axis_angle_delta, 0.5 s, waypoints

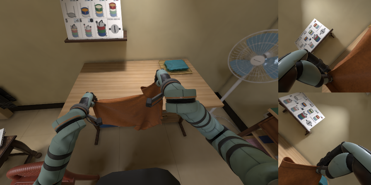R 463 -120 1112, 58 0 -82, 82 0 58, 0, tips 14 33 105, 18 41 105, 4 40 106. L 464 182 1003, 53 0 -85, -85 0 -53, 0, tips 12 -32 105, 19 -43 106, 2 -42 106. Base. Head -5 42. Camera 118 -7 1416, 68 -7 -73, -9 -100 1

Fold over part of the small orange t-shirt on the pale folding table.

right position: 0.0 0.0 0.0; rotation: 0.17 0.90 0.40 0.2; thumb: 0.0 1.3 -0.4; index: -0.1 -0.6 -0.2; middle: 0.0 -0.5 -0.3
left position: 0.0 0.0 -0.1; rotation: 0.08 0.91 -0.40 0.1; thumb: 0.3 -2.1 -0.9; index: -0.3 1.6 -0.7; middle: 0.2 0.8 -0.4
base: 0.0 0.0 0.0
